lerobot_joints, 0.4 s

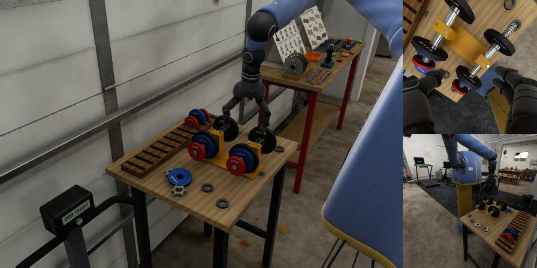R joints 117 29 -115 128 -69 8 -40, 598 -106 223, 5 -1 -100, -70 -72 -3, 107, tips 0 -66 177, 15 64 178, -15 64 178. Torso joints 737. Base. Camera -73 807 831, 61 -62 -50, -71 -70 1
{"j1.pos": 116.6, "j2.pos": 28.8, "j3.pos": -115.0, "j4.pos": 127.7, "j5.pos": -68.6, "j6.pos": 8.4, "j7.pos": -40.1, "grip.pos": 70, "thumb_x.pos": 0.0, "thumb_y.pos": -65.7, "thumb_z.pos": 177.0, "index_x.pos": 15.2, "index_y.pos": 64.1, "index_z.pos": 178.5, "middle_x.pos": -15.2, "middle_y.pos": 63.8, "middle_z.pos": 178.2, "t1.pos": 737.2, "forward.pos": 0.0, "left.pos": 0.0, "turn_left.pos": 0.0}

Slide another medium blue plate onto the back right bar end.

{"j1.pos": 113.7, "j2.pos": 21.9, "j3.pos": -111.7, "j4.pos": 125.5, "j5.pos": -69.6, "j6.pos": 6.0, "j7.pos": 4.3, "grip.pos": 71, "thumb_x.pos": 0.0, "thumb_y.pos": -66.3, "thumb_z.pos": 176.9, "index_x.pos": 15.2, "index_y.pos": 64.8, "index_z.pos": 178.4, "middle_x.pos": -15.2, "middle_y.pos": 64.6, "middle_z.pos": 178.3, "t1.pos": 736.2, "forward.pos": 0.0, "left.pos": 0.0, "turn_left.pos": 0.0}
